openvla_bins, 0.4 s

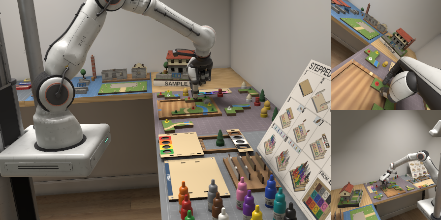R 129 -70 1607, 4 95 30, -6 -30 95, 1, tips 22 50 177, 23 82 178, 9 63 92, -14 60 82, -31 59 74. Base. Camera 464, -5 -95 -30

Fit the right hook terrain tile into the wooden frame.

128 128 128 128 128 128 8 127 119 130 127 136 130 128 127 137 128 125 136 128 126 135 128 128 128
